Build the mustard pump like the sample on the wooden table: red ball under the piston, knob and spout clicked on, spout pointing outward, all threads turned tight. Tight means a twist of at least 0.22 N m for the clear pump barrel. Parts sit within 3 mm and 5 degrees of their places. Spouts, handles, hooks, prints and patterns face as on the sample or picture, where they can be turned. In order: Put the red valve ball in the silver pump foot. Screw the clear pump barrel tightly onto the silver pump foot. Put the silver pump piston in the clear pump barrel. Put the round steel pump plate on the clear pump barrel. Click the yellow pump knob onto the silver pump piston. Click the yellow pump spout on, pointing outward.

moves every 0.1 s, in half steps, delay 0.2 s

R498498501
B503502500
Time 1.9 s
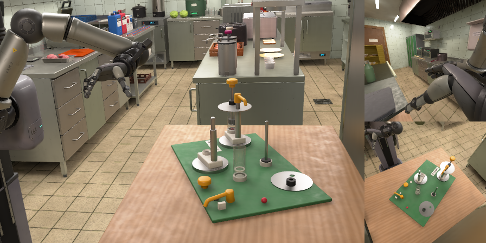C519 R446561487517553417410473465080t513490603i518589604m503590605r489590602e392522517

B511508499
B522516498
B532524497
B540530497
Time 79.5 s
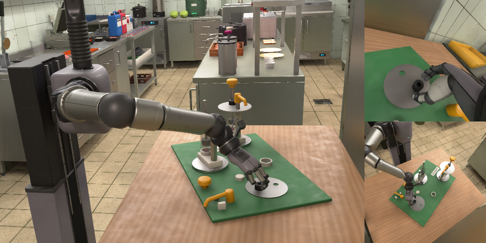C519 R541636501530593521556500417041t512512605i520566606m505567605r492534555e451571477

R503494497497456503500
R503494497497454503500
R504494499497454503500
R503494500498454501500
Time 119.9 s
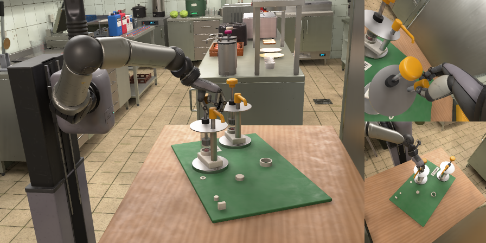C519 R512593537507600499600493503014t513527603i520552605m505556605r492536547e434537483

R500498503t504531484
R500498503
hold
hold
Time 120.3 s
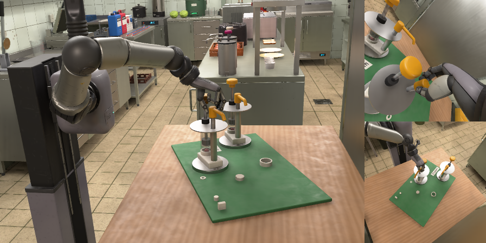C519 R512593537509600498599492506014t513527603i520552605m505556605r492536547e434537482

R500502503
R500508503
R500512503
R500512503
R500510503
hold
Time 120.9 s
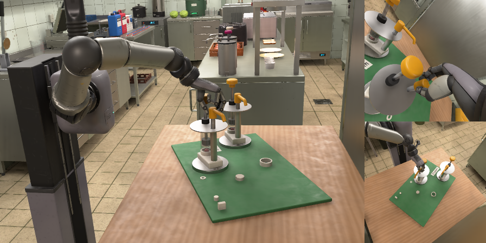C519 R512594537509600498599492506014t513527603i520552605m505556605r492536547e434538482

hold
hold
hold
R500506503
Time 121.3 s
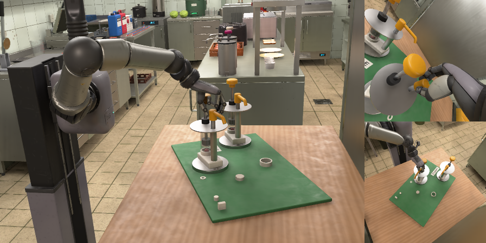C519 R512595537509600498599492506014t513527603i520552605m505556605r492536547e434538482

R500512503
R500518503
R500518503
R498518501498500501500
R500518503
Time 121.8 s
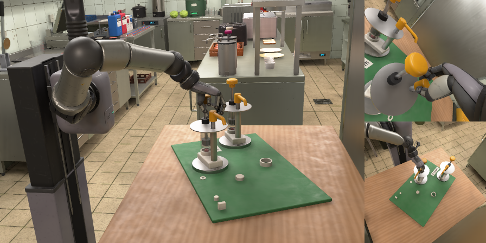C519 R512596537509600498599491506014t513527603i520552605m505556605r492536547e435538482

hold
hold
R501526502t505533483i497482493m499480491
R501534502t505534481i496481492
R500536500
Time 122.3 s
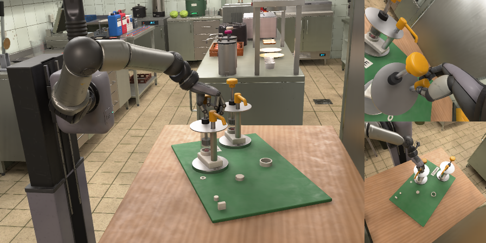C519 R512597538510599498599490506014t512528603i521552605m505556605r492536547e435538483

R502536499t506534481
R502536496
hold
hold
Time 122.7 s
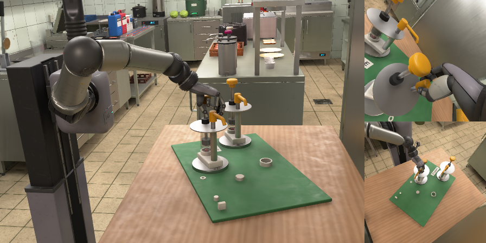C519 R511597538511599498599489507014t509529603i516553605m501557604r492536547e435538483

R503522495t508531483m503481492
R502512496t507528487i501483494m503483494
R502502496t506525489i501484495m503484494
R502494496t506524490i501486495m501485494
R502492499t504522491m501486495
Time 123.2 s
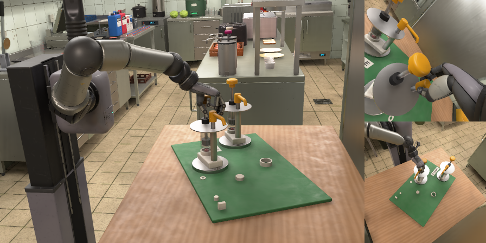C519 R511597538509600497599491506014t511528603i519553605m504557605r492536547e435538483

Rt503521491i498488495
R501494502t502521492m501487496
Rt502521492i497489496m500488496
hold
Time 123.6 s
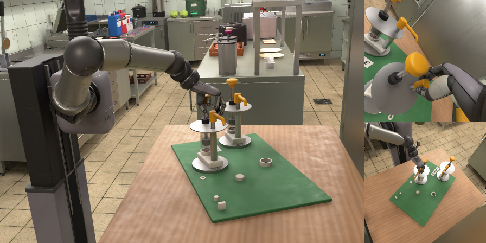C519 R512596538508600497599492506015t512527604i520552605m505556605r492536547e435538483

hold
Rt502521492
R498498501t502516495i498492498m500492497
Rt500506498i499497499m500497499
Rt500499500i500501500m500501500
Rt500498500i500502500m500502500
Rt500497500i500503500m500503500
Rt500496500i500504500m500504500
Rt500490500i500511499m501509499r500499504
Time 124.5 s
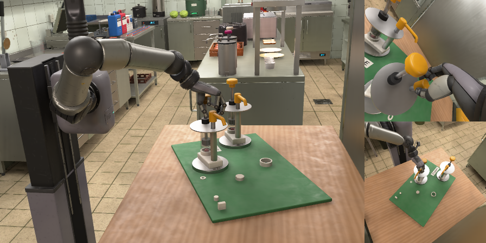C519 R512596537509600497599492506020t512524604i520555606m504559606r492536547e435538483

Ri500509500m501505500
Rr500499504
R500500503r500499505
R500498503t501497501i499501500m500501500
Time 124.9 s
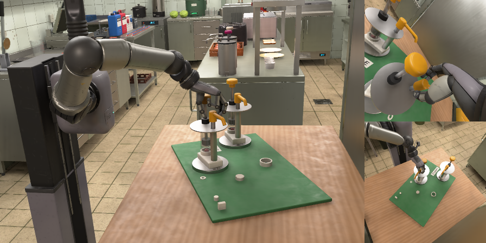C519 R512596537508600497599492506037t512515604i520565605m505565605r492535550e435538483

R498480504r500499504
R495460504500502500500t501497501i500502500m500503500
R493446501506508501500t500498500i500502500
R487444497510516500500t500497500i500503500m500503500
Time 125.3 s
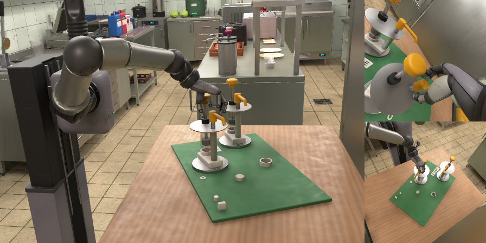C519 R512593538508600497599492506041t513512605i520566605m505566606r492534555e434537483

R481450490517526502500
R473458483521532501500t500497500i500503500m500503500
R466468478524536501500
R461474475526538500500t500497500i500504500m500503500e463522468
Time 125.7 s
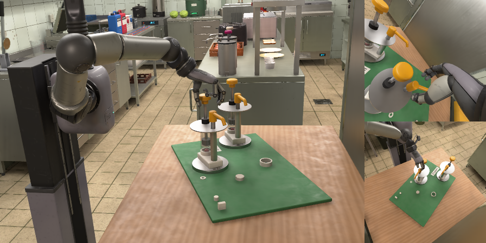C519 R509585536508600505599492492047t513510605i520569605m505569606r492534555e429536481

R461478475526540497500e467532463
R461480475525538495500t500497500i500503500m500502500e471542459
R466482478520534496500e476536468
R473486483516526497500e482532476
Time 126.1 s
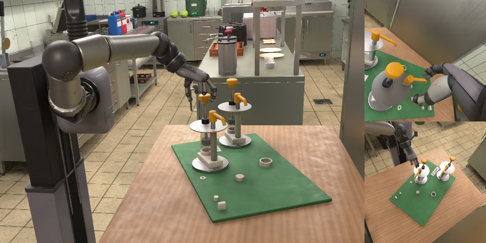C519 R502580532513597518595494468053t513507605i520572605m505572606r492534555e423540475

R482490491510518497500e490522485
Re497516490
R497496500
hold
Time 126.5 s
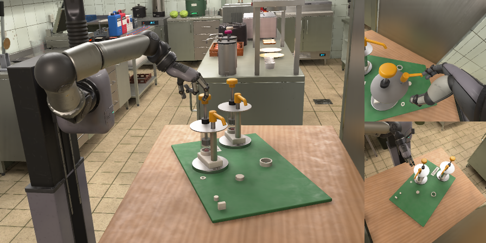C519 R499578529517595524590495456055t513506605i520573605m505573606r492534555e420545472

hold
hold
hold
R500500503
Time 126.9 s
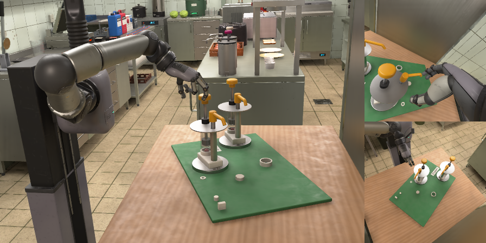C519 R499578529517595524590495456055t513505605i520573605m505573606r492534555e420545472

hold
hold
hold
hold
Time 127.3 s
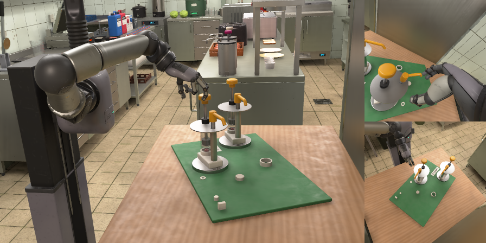C519 R499578529517595524590495456055t513505605i520573605m505573606r492534555e420545472

done
